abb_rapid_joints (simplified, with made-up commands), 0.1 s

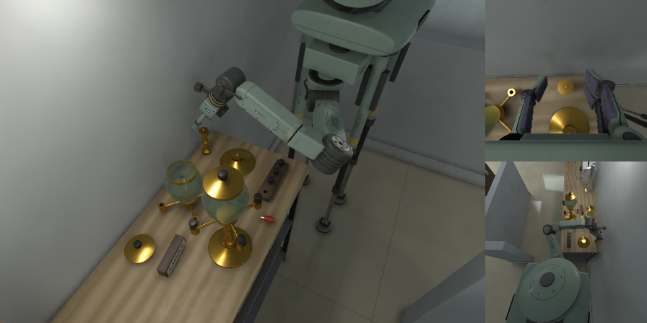R joints -34 99 62 118 72 77 -6, 587 -293 170, 6 -54 -84, -99 -12 0, 66. Torso joints 604. Base. Camera 1170 336 922, -52 -40 -76, -60 80 -1
MoveAbsJ [-34.2,98.6,62.1,117.7,71.8,77.4,-5.9], v10, fine, tool0;
g_MoveTo 65.5;
Set_torso [603.7];
Set_base [0.0,0.0,0.0];

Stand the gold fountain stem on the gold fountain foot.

MoveAbsJ [-35.3,96.6,63.7,119.4,73.5,75.9,-5.5], v100, fine, tool0;
Set_base [-0.2,0.1,0.0];
